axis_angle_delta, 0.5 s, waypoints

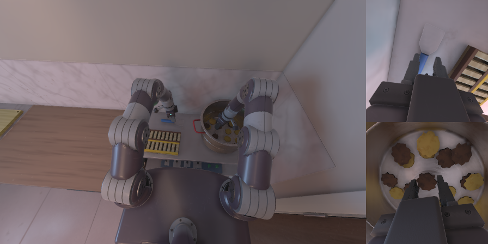R 504 -204 853, 6 13 -99, 64 -76 -6, 44. L 536 119 862, 2 -13 -99, -98 -18 0, 32. Base. Camera 14 6 1616, 55 5 -84, 9 -100 0

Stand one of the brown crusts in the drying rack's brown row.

right position: -3.0 3.7 8.6; rotation: 0.48 -0.44 0.76 29.1; gripper: 4.1
left position: -3.5 -7.8 9.1; rotation: -0.57 0.18 0.80 34.0
base: 0.0 0.0 0.0
